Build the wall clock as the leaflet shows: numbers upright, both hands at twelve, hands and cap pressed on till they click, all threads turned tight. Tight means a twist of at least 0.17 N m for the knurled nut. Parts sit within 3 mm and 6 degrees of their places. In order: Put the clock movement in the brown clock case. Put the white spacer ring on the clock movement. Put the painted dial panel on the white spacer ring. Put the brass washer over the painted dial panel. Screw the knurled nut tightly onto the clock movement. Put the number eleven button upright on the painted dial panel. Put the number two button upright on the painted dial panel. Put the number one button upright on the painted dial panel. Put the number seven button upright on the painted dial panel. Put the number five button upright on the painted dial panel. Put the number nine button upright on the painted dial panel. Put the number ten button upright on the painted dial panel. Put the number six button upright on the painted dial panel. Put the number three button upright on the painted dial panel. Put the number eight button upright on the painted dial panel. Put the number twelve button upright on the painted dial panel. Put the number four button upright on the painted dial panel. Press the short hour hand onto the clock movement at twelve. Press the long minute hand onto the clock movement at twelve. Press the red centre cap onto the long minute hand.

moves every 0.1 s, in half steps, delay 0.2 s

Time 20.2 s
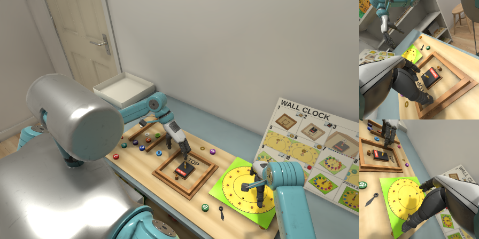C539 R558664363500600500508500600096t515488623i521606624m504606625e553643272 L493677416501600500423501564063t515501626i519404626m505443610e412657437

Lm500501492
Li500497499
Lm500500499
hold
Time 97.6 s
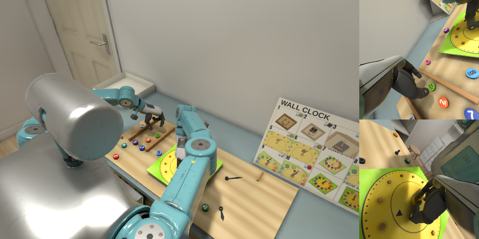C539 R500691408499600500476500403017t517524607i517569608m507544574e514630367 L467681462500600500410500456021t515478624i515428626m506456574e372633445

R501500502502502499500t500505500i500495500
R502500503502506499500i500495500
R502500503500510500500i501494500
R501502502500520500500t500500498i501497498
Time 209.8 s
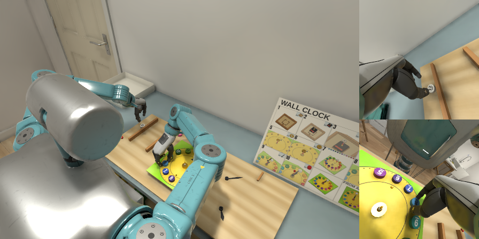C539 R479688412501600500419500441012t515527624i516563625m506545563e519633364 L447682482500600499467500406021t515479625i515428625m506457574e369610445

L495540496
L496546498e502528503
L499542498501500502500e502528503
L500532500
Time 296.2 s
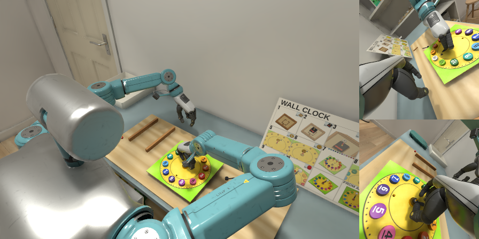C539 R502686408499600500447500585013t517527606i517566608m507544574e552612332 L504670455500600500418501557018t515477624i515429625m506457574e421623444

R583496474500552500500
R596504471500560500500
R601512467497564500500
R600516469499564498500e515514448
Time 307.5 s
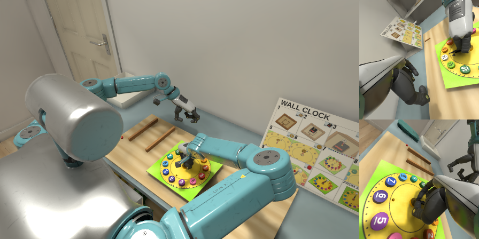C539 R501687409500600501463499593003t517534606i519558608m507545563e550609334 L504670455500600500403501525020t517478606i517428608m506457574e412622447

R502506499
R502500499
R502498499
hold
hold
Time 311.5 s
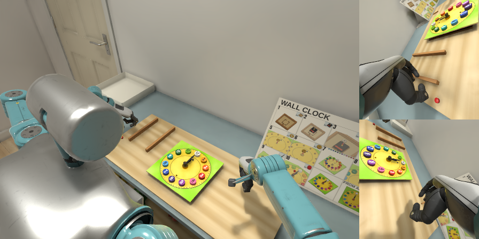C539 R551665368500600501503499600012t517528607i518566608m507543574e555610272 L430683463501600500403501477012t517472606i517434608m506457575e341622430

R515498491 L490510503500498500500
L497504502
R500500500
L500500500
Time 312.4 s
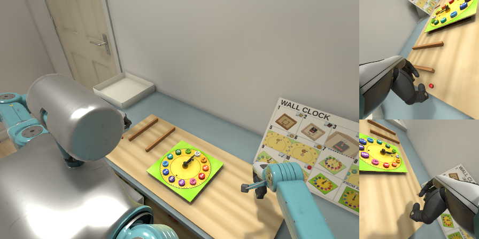C539 R558664362500600500508500600012t517528607i518566608m507543574e554613266 L423687464501600500404501473012t517472606i517434608m506457575e338622426

L499546496
L499542498
L499532498
L500520500
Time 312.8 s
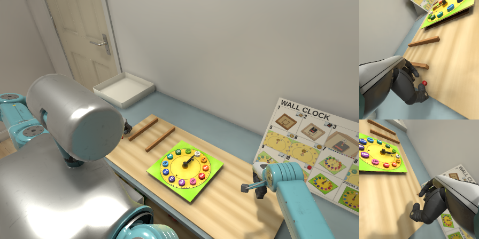C539 R558664362500600500508500600012t517528607i518566608m507543574e554613266 L423695463500600500404500473012t517472606i517434608m506457575e338623427

L500512500
hold
L500502500
hold
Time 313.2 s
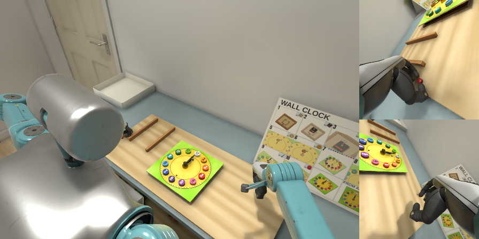C539 R558664362500600500508500600012t517528607i518566608m507543574e554613266 L423699462501600500404500473012t517472606i517434607m506457575e339624428

hold
Lt500495500i500505500
hold
Lt501496500
Li501505500
Lt500499500
Lt500498500i501505500
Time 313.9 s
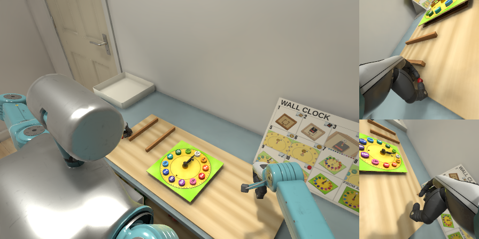C539 R558664362500600500508500600012t517528607i518566608m507543574e554613266 L423699462501600500404500473006t517468606i518438607m506457575e340624428

Lt500497500i500505500
Lt500500499i500501499
Lt500498498i500502498m500500498
Lt501495497i501504497m500500497
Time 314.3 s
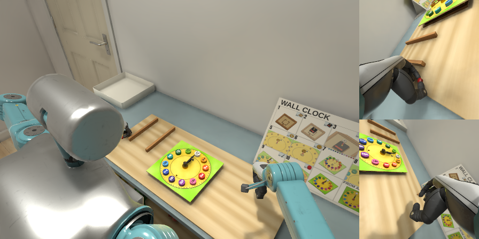C539 R558664362500600500508500600012t517528607i518566608m507543574e554613266 L423699462501600500404501473002t517467607i519442608m506457575e340624428

Lm500500497
Lt501494498i501506498m500500497
L500496500m500500497
L500490500m500500497
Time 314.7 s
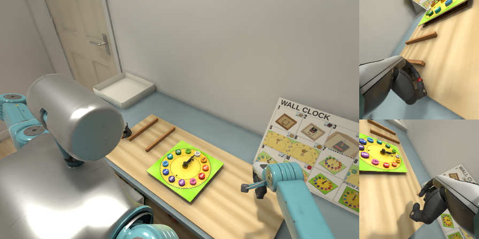C539 R558664362500600500508500600012t517528607i518566608m507543574e554613266 L423699462500600500404500473001t518466605i519442607m506457572e340624428

L502482499m500500497
L505472496m500500497
L520468487
L540468474m500500497
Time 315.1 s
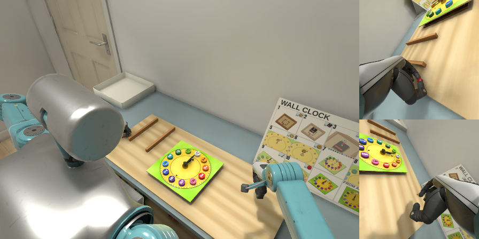C539 R558664362500600500508500600012t517528607i518566608m507543574e554613266 L423697462501600500404500473001t518466606i519443607m506457568e339624428

L564472458
L583476444
L594478435m500499498e558502546
L597482433e572500551
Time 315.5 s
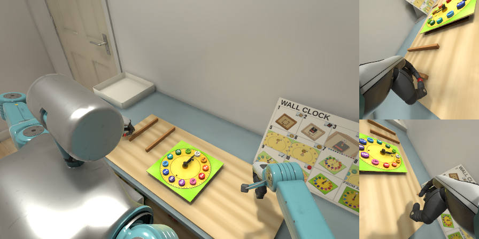C539 R558664362500600500508500600012t517528607i518566608m507543574e554613266 L431691457500600500404500473001t518466606i519443607m506456565e341624430

L597484433e588502551
L597488433
L597488433
L597490433
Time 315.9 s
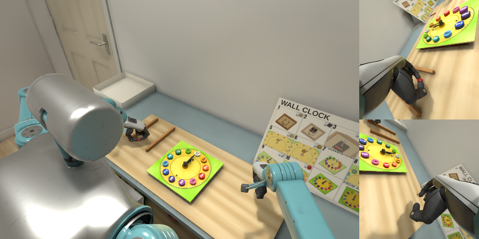C539 R558664362500600500508500600012t517528607i518566608m507543574e554613266 L451687443500600500404500473001t518466606i519443607m506456563e356624440

L597492433
L597492433e625506517
L597492433e626502506
L598494434e626504493
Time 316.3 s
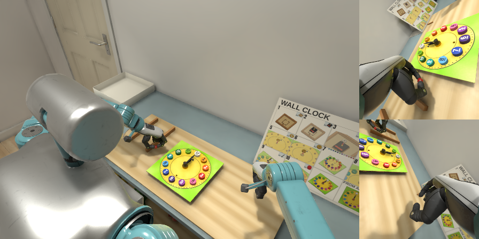C539 R558664362500600500508500600012t517528607i518566608m507543574e554613266 L472685429500600500404500473001t518466606i519443607m506455563e380627448

L589494439
L574496448
L553498461
L536498475
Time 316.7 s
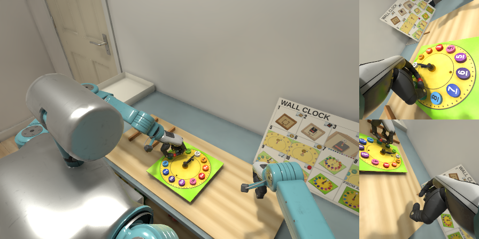C539 R558664362500600500508500600012t517528607i518566608m507543574e554612266 L492683415500600500404500473001t518466606i519443607m506455563e406628447

L520498487
hold
hold
hold
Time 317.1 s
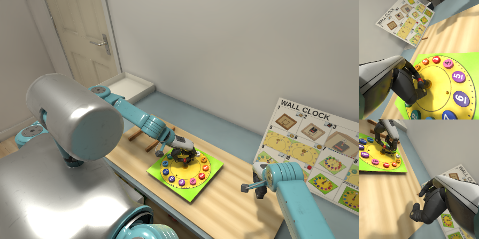C539 R558664362500600500508500600012t517528607i518566608m507543574e554612266 L501683409500600500404500473001t518466606i519443607m506455563e417629445

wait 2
L500502500
L498508501
L498508501
L498504501
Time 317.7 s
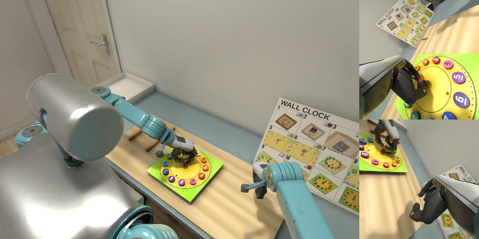C539 R558664362500600500508500600012t517528607i518566608m507543574e554612266 L501683409500600500404500473001t518466606i519443607m506455563e417629445

L500504500
L500506500
L500506500
hold
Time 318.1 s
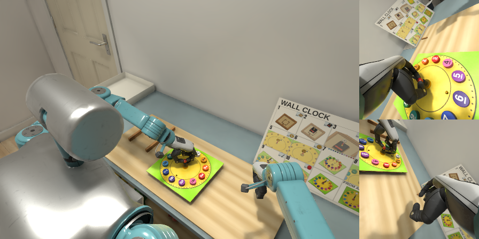C539 R558664362500600500508500600012t517528607i518566608m507543574e554612266 L501684409500600500404500473001t518466606i519443607m506455563e416630445

hold
L500500500
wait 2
Lt501491496i502509495
Lt501487493i503513492
L500502500
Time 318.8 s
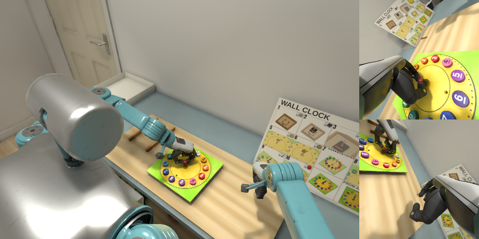C539 R558664362500600500508500600012t517528607i518566608m507543574e554612266 L501685409500600500404500473001t518466606i519443607m506455563e416630444

Lt501486493i503513492
hold
hold
L500504500
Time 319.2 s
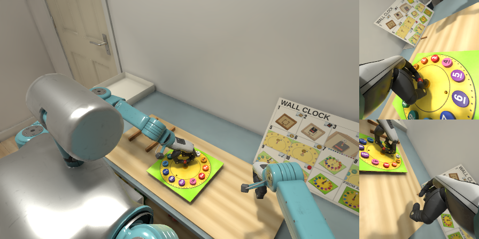C539 R558664362500600500508500600012t517528607i518566608m507543574e554612266 L501685409500600500404500473001t517466606i518443607m506455563e416630444

L500508500
L500512500
L500514500
L500516500
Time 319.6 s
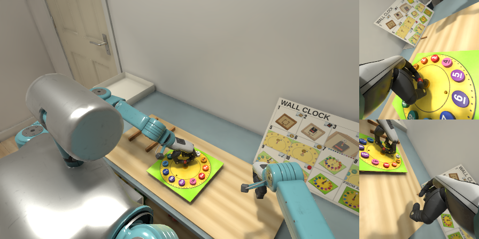C539 R558664362500600500508500600012t517528607i518566608m507543574e554612266 L501686409501600500404501473001t517466606i519443607m506455563e416631444

L498518501
hold
hold
hold
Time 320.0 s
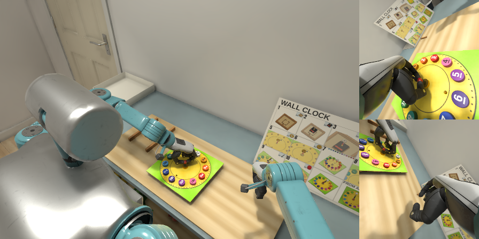C539 R558664362500600500508500600012t517528607i518566608m507543574e554612266 L501686409501600500404501473001t517465605i519443606m506455563e416631444

hold
L498508501e503494500
L498500501
L500498500
L500496500
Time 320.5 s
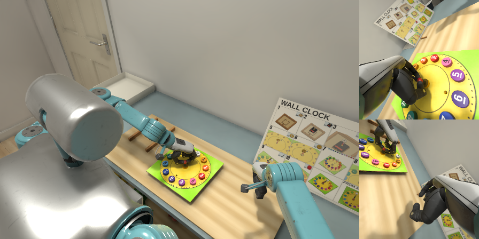C539 R558664362500600500508500600012t517528607i518566608m507543574e554613266 L501686409501600500404501473001t517465605i519443607m506456563e416631444

hold
L500496500
hold
hold
hold
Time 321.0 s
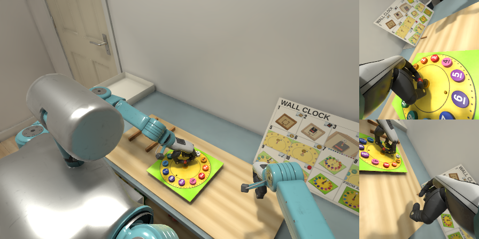C539 R558664362500600500508500600012t517528607i518566608m507543574e554613266 L501686409501600500404500473001t517465606i519443607m506456563e417630444

Lt501493497i501507497
Lt500501500i500501500
Li500499500
Lt500501500i500498500
Lt500502499i500498499
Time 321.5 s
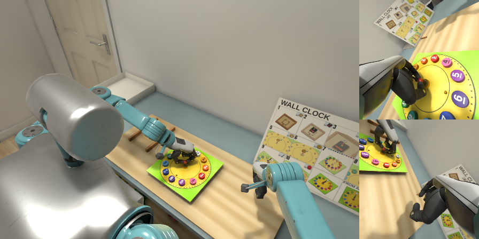C539 R558664362500600500508500600012t517528607i518566608m507543574e554613266 L501686409501600500404501473002t517467607i518443608m506456563e417630444

Lt500503499i500498499
Lt500506501i499494500m500501504
Lt500504500m500500506
Lt500502500m500500507
Lt501499500i500498500m500500506
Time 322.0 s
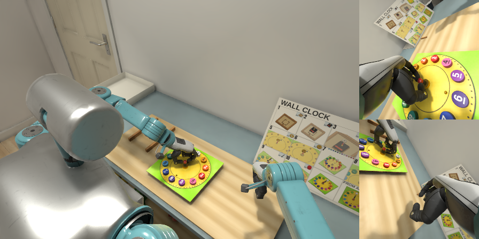C539 R558664362500600500508500600012t517528607i518566608m507543574e554613266 L501685409500600500404500473010t516472607i518437607m506456565e417630444

Lt501499500m500501505
hold
Lm500500502
hold
